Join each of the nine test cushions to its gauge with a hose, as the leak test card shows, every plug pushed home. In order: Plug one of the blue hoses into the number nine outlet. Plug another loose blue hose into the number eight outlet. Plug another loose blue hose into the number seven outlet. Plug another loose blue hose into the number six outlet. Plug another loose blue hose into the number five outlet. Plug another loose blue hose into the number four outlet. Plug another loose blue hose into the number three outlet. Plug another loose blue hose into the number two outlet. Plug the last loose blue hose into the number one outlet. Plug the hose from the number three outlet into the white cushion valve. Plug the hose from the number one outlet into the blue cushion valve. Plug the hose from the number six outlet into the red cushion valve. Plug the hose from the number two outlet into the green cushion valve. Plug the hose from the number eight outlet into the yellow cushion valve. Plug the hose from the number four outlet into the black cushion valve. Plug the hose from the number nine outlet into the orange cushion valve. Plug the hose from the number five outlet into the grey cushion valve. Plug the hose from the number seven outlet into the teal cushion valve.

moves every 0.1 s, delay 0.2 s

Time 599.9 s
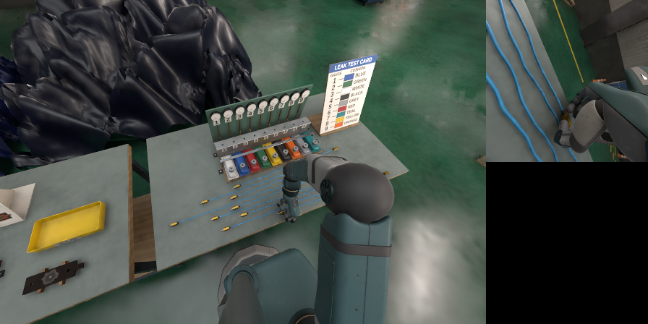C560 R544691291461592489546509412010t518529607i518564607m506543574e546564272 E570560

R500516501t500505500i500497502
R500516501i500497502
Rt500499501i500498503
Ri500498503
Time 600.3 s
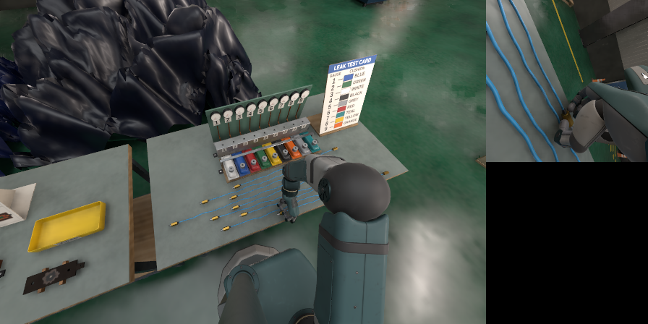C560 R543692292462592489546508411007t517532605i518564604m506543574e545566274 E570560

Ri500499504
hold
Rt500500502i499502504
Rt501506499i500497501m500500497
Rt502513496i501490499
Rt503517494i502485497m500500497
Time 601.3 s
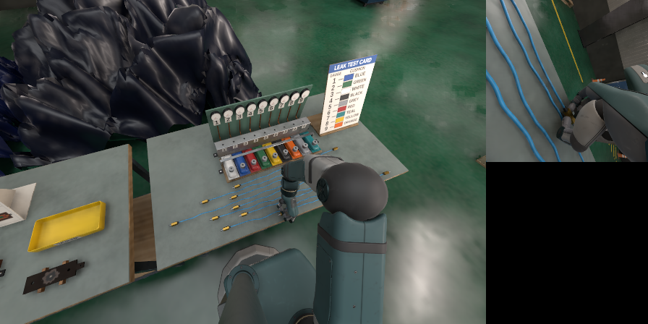C560 R543692292463592489546508411002t517536603i519562602m506543569e545566274 E570560

R504506501m500500497
R504502501
R503497501t503516492i503485495m500500497
R503485501i503484493
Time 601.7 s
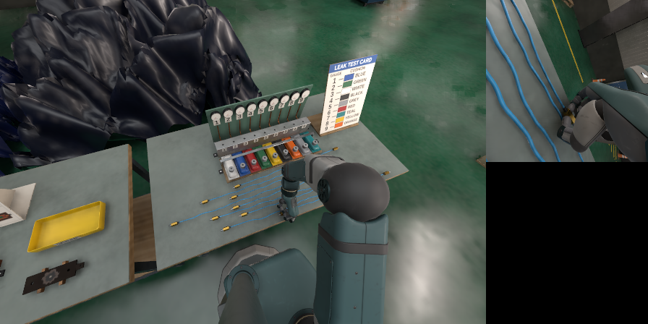C560 R543691291462592489546508411001t517537604i518561604m506543566e545565273 E570560

R502471500i503485493m500501498
R501464499t502512494i502488495m500501498
R500463499t501508496i501492497m500501498
R500464500t502509496m500501499
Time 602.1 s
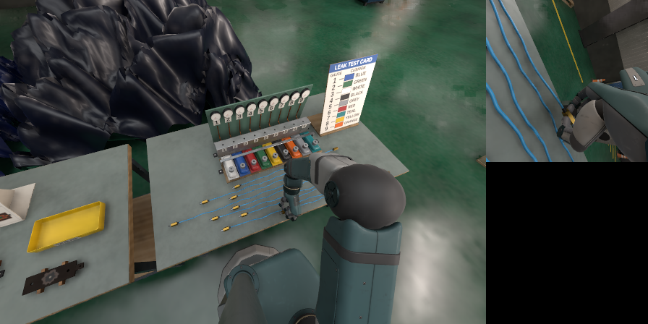C560 R544680291462592489546509412001t517536605i518560606m506544563e545558268 E570560

R500467500t502512494i502490495
R501479500t502514492i502488494
Rt502516491i503486493
R500500500t502512493i502489495
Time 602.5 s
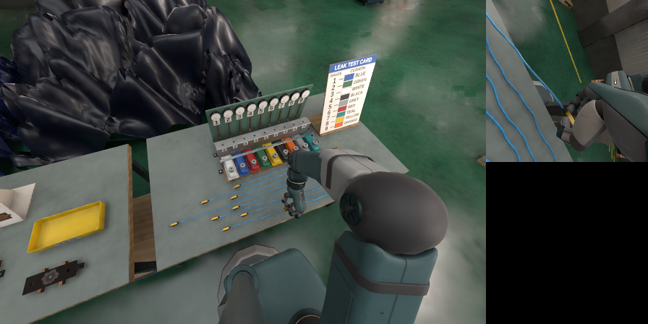C560 R544669291462592489546509412001t518536606i518560606m506545562e545551261 E570560

Rt501508496i501493497
hold
Rt501508496
hold
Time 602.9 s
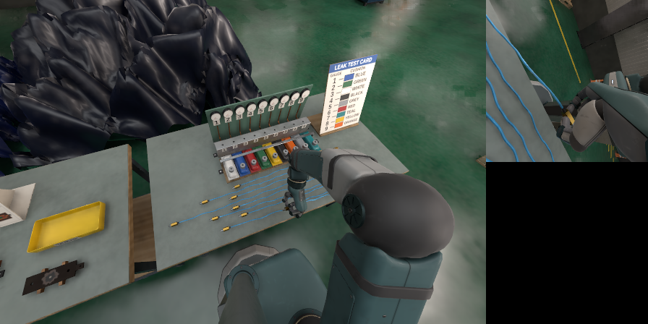C560 R544669291462592489546509412002t518536606i518560606m506545562e545551261 E570560

R499496500504498501500
R496491499511495503500
R494487498516492504500
R494486499517491504500
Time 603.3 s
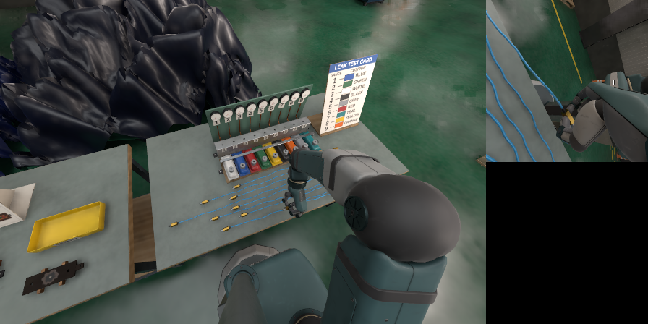C560 R543667291460591494549515414002t518536606i518560606m506545562e544548257 E570560

R495486501517491504500t501509495m500500501
R496487502517491503500t501511494i502491496
R497488503517491503500t501508495i501494497
R498488505517491502500
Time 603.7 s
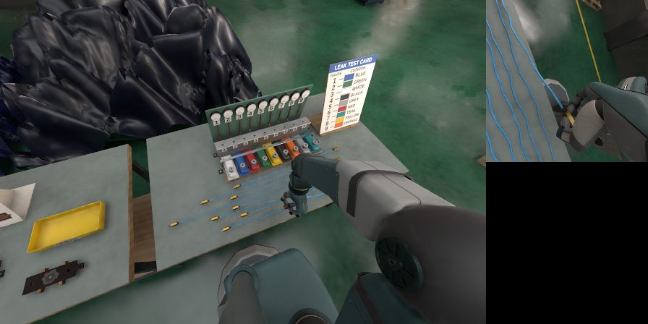C560 R541661292455588513559540430002t518536606i519560606m506545563e543539244 E570560

R499489509517491502500
R501490512517491501500
R504492516518492500500
R507494521518493499500t501509495i501493497
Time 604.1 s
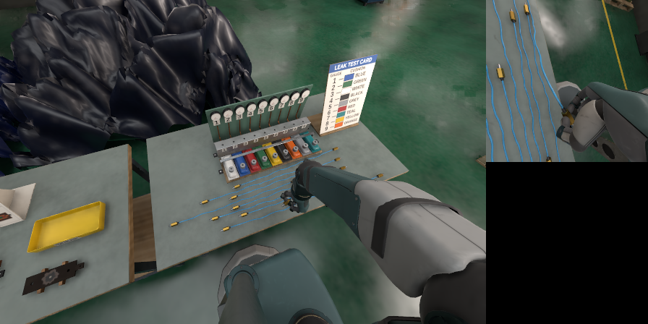C560 R540657296451583525565555447002t518536606i518560606m506545563e543533234 E570560

R509496526518493499500t501511494i502491496
R512497531518493498500t501513493i502489495
R514498535519493497500t502515491i503487493
R516498538519494496500t502517489i502485492
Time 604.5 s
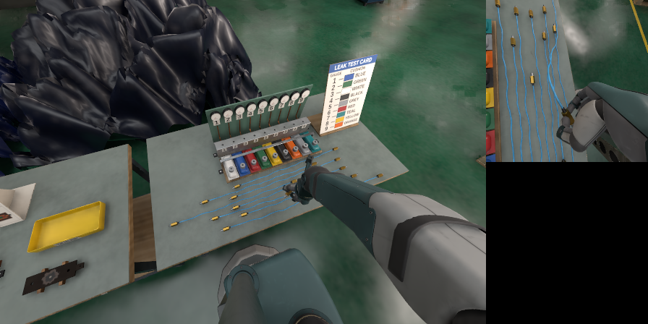C560 R544654309448574542571565473001t517536605i519560606m506545563e544533231 E570560

R517498541518494495500t503518488i501484490
R518498544518494494500i497485491
R520499548518495494500t505518489i498483490
R521499550518495493500
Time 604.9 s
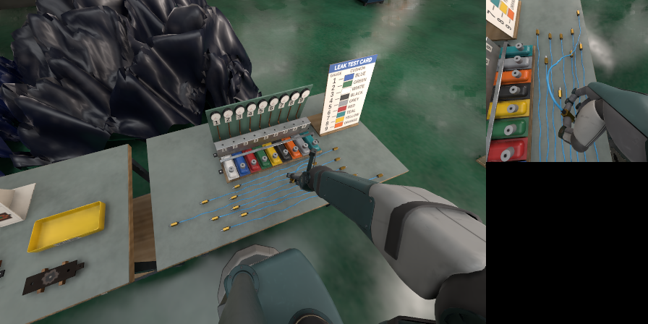C560 R550653325448567554577564494001t516537605i519560607m506545563e546535237 E570560

R521499551517495492500
R521499552517495492500
R522500552517496491500
R522500552517496491500
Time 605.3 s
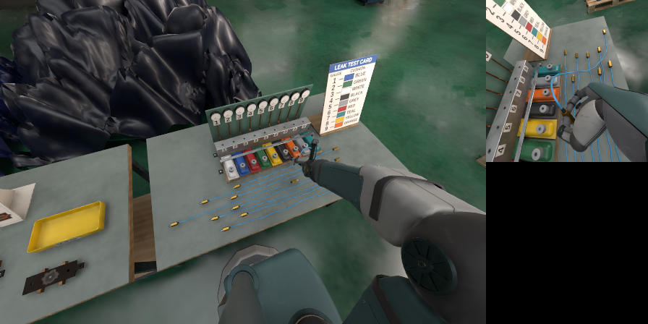C560 R558652346450558565583554515001t517537605i520560607m506545563e550542249 E570560

R522500551517496490500
R521499551517496490500
R521499551516496489500
R521500552516497489500
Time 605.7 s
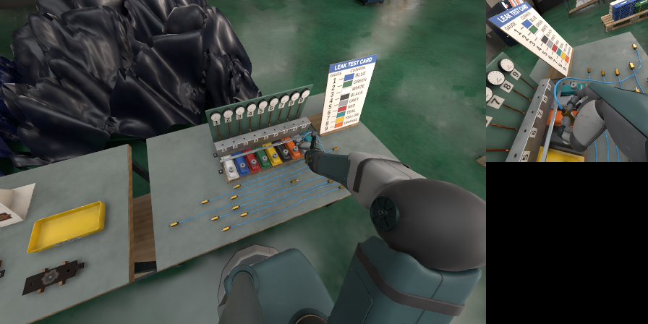C560 R566652368453549574588537531001t517537605i520560607m506545563e553552261 E570560

R522500552516497488500
R522500552516498488500
R522501551516498488500
R521503550515499488500
